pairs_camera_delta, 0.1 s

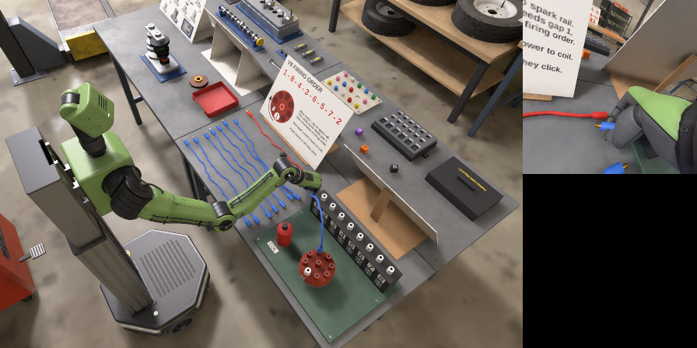R 196 55 1522, 5 47 88, 100 -7 -2, 2, tips 15 35 123, 16 59 124, 7 45 62, -10 43 55. Base. Camera 2113, 0 -58 -81

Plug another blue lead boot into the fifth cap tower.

position x=+0 y=+3 z=+3 rotation rx=-0.1 ry=+0.1 rz=+0.0 grip=-2 thumb thumb_x=+5 thumb_y=+36 thumb_z=-20 index index_x=+8 index_y=-36 index_z=-21 middle middle_x=+0 middle_y=+0 middle_z=+0 ring ring_x=+0 ring_y=+0 ring_z=+0 | base forward=+0 left=+0 turn_left=+0.0
